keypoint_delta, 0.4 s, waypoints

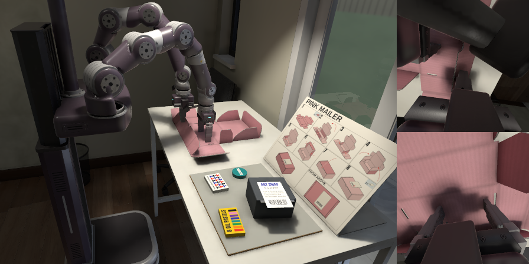R 52 598 1133, 0 100 0, 30 0 -95, 94. L -55 556 1205, 0 100 0, -95 0 -32, 0. Base. Camera 1433, 2 46 89, 100 -4 0

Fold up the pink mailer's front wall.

R497512499499500497500498497 L516528506500500501500499501 B500500500
